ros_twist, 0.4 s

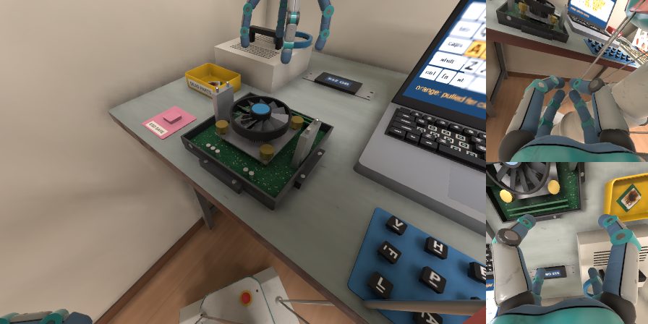R 452 -220 967, 1 1 -100, 91 -42 0, 111, tips 0 -63 123, 63 0 123, 0 62 123, -63 0 123. L 170 99 873, 19 -95 -26, -33 -31 89, 13, tips 0 14 123, 13 0 124, 0 -13 124, -13 0 123. Base. Head -21 50. Camera 148 -28 1066, 60 -23 -77, -36 -93 0

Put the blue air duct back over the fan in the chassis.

right_twist: {linear: {x: 0.172, y: -0.143, z: 0.012}, angular: {x: 0.00, y: 0.00, z: 0.20}}
right_gripper: {position: 0.112}
right_thumb: {thumb_x: 0.000, thumb_y: 0.000, thumb_z: 0.000}
right_index: {index_x: 0.000, index_y: 0.000, index_z: 0.000}
right_middle: {middle_x: 0.000, middle_y: 0.000, middle_z: 0.000}
right_ring: {ring_x: 0.000, ring_y: 0.000, ring_z: 0.000}
left_twist: {linear: {x: 0.001, y: 0.000, z: 0.000}, angular: {x: 0.00, y: 0.00, z: 0.00}}
left_gripper: {position: 0.013}
left_thumb: {thumb_x: 0.000, thumb_y: 0.000, thumb_z: 0.000}
left_index: {index_x: 0.000, index_y: 0.000, index_z: 0.000}
left_middle: {middle_x: 0.000, middle_y: 0.000, middle_z: 0.000}
left_ring: {ring_x: 0.000, ring_y: 0.000, ring_z: 0.000}
cmd_vel: {linear: {x: 0.000, y: 0.000}, angular: {z: 0.000}}
head: {pan: 0.00, tilt: 0.00}
